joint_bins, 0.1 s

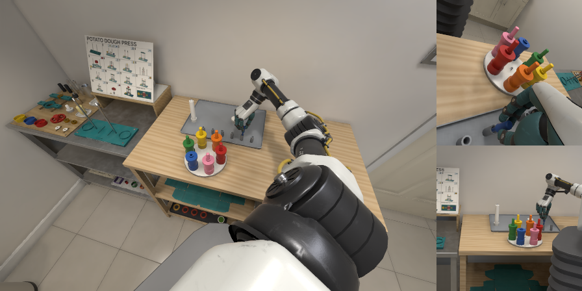R joints 22 60 65 92 -100 -90, 375 -548 91, 0 0 -100, 26 97 0, 8, tips 15 31 125, 24 54 126, 7 55 126, -10 40 66, -21 39 60. Torso joints 400. Base. Head -44 50. Camera 51 -60 648, 45 -45 -77, -70 -72 1

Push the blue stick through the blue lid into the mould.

128 128 128 128 128 128 0 128 128 128 128 128 128 128 128 128 128 128 127 129 128 127 128 128 128 128 128 128
